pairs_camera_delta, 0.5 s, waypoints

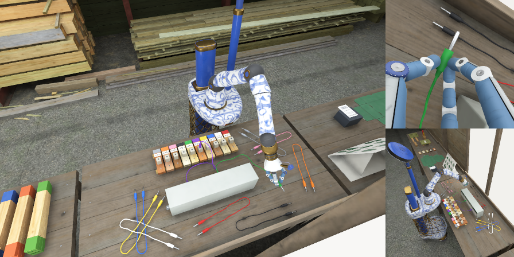R 432 279 1017, 29 91 31, -94 33 -9, 6, tips 0 -23 146, 7 1 148, -3 0 145. Base. Camera 1092, -3 -64 -77

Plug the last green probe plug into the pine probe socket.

position x=-1 y=-31 z=-37 rotation rx=-2.4 ry=+9.0 rz=+3.4 grip=+7 thumb thumb_x=+0 thumb_y=+12 thumb_z=-5 index index_x=-22 index_y=-9 index_z=-14 middle middle_x=+15 middle_y=-8 middle_z=-10 | base forward=+0 left=+0 turn_left=+0.0
